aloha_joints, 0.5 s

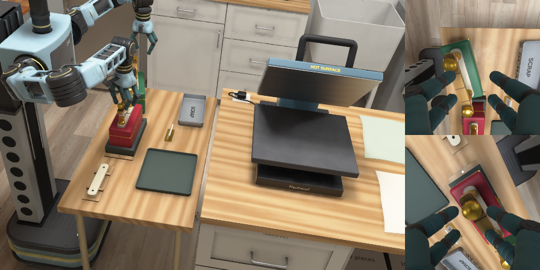R joints 116 36 -98 118 -69 86 112, 368 -78 210, 0 0 -100, -85 53 0, 35, tips 19 -26 131, 19 26 131, -19 25 131, -19 -26 131. L joints 112 74 -86 126 -70 106 55, 353 269 254, 0 0 -100, 100 0 0, 44, tips 19 30 131, 19 -30 131, -19 -30 131, -19 30 131. Torso joints 653. Base. Camera 736 -1334 1090, -4 79 -61, 99 12 9
[1.946, 1.294, -1.493, 2.206, -1.217, 1.854, 0.966, 0.39, 0.019, 0.030, 0.131, 0.019, -0.030, 0.131, -0.019, -0.030, 0.131, -0.019, 0.030, 0.131, 2.016, 0.627, -1.717, 2.063, -1.199, 1.508, 1.954, 0.32, 0.019, -0.026, 0.131, 0.019, 0.026, 0.131, -0.019, 0.025, 0.131, -0.019, -0.026, 0.131, 0.653, 0.000, 0.000, 0.000]

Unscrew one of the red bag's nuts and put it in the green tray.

[1.946, 1.294, -1.493, 2.206, -1.217, 1.854, 0.966, 0.39, 0.019, 0.030, 0.131, 0.019, -0.030, 0.131, -0.019, -0.030, 0.131, -0.019, 0.031, 0.131, 2.015, 0.631, -1.718, 2.064, -1.200, 1.509, 1.953, 0.22, 0.019, -0.019, 0.130, 0.019, 0.018, 0.130, -0.019, 0.017, 0.129, -0.019, -0.018, 0.129, 0.653, 0.000, 0.000, 0.000]
